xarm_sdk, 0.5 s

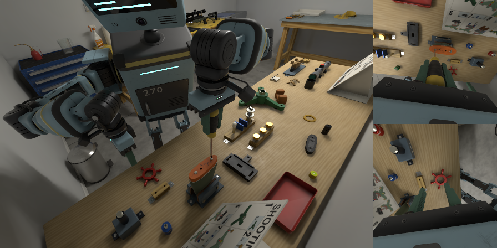R 455 -190 182, -1 0 -100, -90 -43 1, 46. L 541 74 302, -1 -1 -100, 32 -95 0, 29. Base. Camera 867 -66 619, -75 16 -65, 28 95 -9
right.set_servo_cartesian([454.9, -189.9, 181.6, 179.7, 0.2, -64.8])
right.set_gripper_position(359)
left.set_servo_cartesian([541.4, 74.3, 302.5, 179.8, 0.6, 18.8])
left.set_gripper_position(223)
base.move(0.0, 0.0, 0.0)

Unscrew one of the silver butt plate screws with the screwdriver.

right.set_servo_cartesian([454.9, -189.9, 181.5, 179.7, 0.2, -64.8])
left.set_servo_cartesian([541.1, 74.6, 294.9, 179.6, 0.3, -10.6])
left.set_gripper_position(2)
base.move(0.0, -0.1, 0.0)
